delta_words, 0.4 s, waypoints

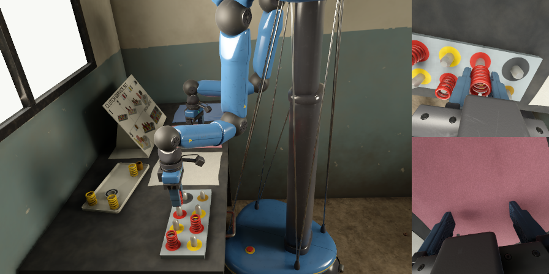R -114 715 1392, 0 100 0, 45 0 90, 94. L -155 660 818, 0 100 0, 8 0 100, 32. Base. Camera 1545, -5 48 88, 100 9 0

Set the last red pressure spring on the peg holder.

R right 0 L down 10 tipaway 0 close 6 B500500500
